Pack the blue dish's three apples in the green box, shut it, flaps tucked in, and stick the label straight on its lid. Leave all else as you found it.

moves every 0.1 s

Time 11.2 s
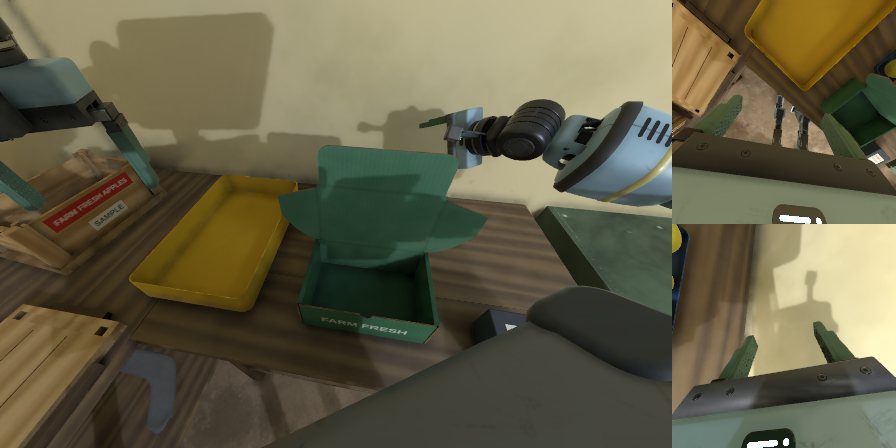C546 R551566382453548574482413545079e631545287 L424544303500600500593500536110e384523248 E480546

R523539485466516500500
R523534481467517500500e494495509
R522527478467517500500
R520520476467517500500
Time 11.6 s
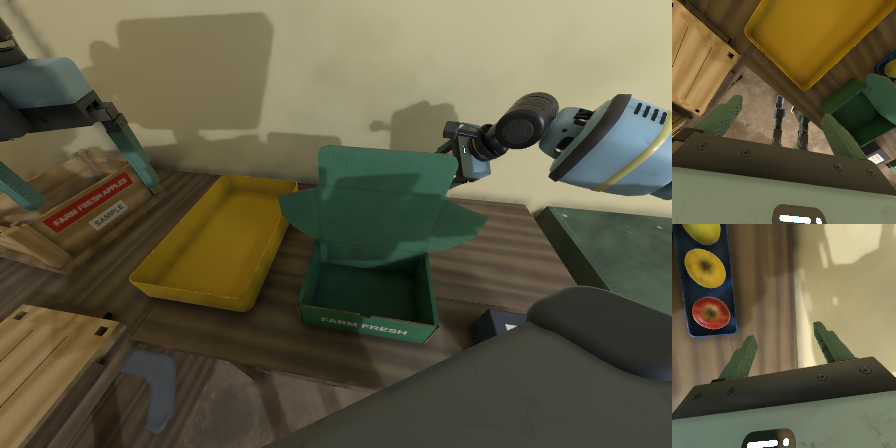C546 R561582375470581551498446584079e629544290 L424544303500600500593500536110e384523248 E480546

R520514474467518500500
R519507475469517500500
R515502480476514499500
R510499486484509499500
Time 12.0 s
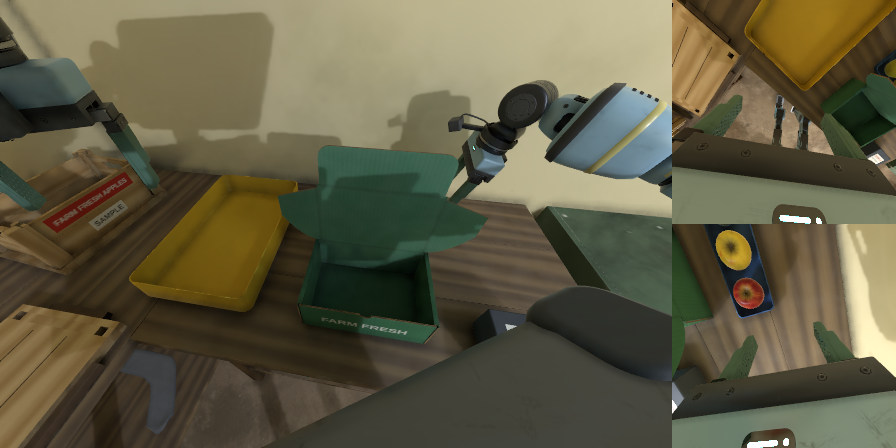C546 R570587364479597512523493597079e626543294 L424544303500600500593500536110e384523248 E480546

R504499493492504500500
R502499498497502500500
hold
hold
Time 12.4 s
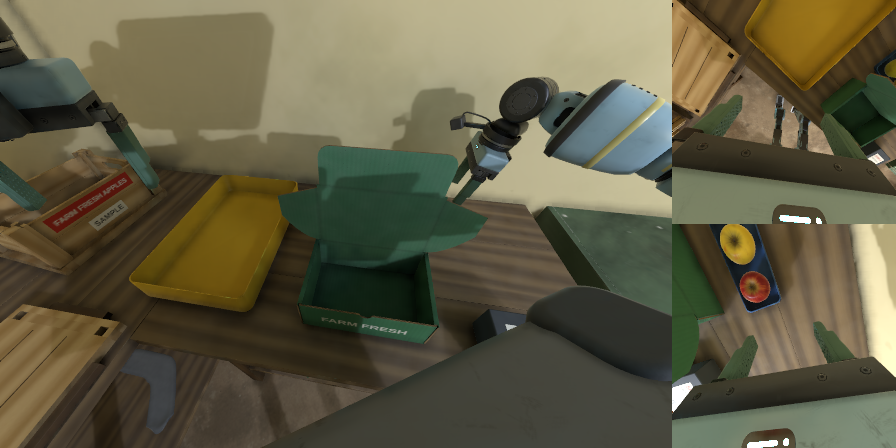C546 R571586362480598506527500596079e625543295 L424544303500600500593500536110e384523248 E480546

R488511496501498502500
R475522492502497505500
R469528489502496506500
R468528488502496507500
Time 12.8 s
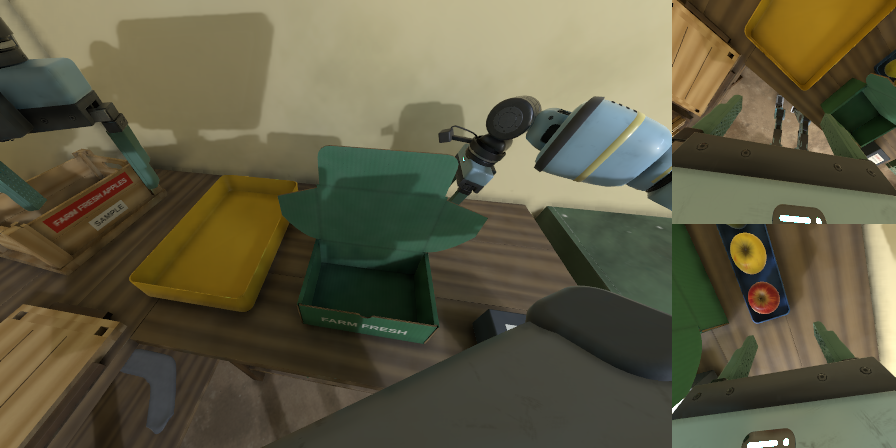C546 R563594359474596507524500597079e625545294 L424544303500600500593500536110e384523248 E480546

R471525489501497507500
R477519492501498505500
R487511495501498503500e500500500
hold
